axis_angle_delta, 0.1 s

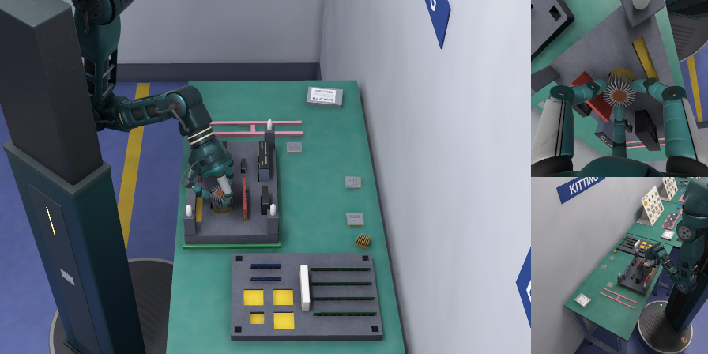R 124 -256 89, 10 -13 -99, 35 93 -9, 44, tips 0 -30 152, 26 15 152, -27 16 152. Base. Camera -749 -1079 1351, 55 43 -71, 63 -78 1

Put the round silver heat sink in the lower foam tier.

position: 0.1 -0.1 -0.5; rotation: -0.42 0.56 -0.71 0.7; gripper: 3.0; thumb: 0.0 0.9 -0.3; index: -1.2 -0.7 -0.5; middle: 1.3 -0.8 -0.5
base: 0.0 0.0 0.0
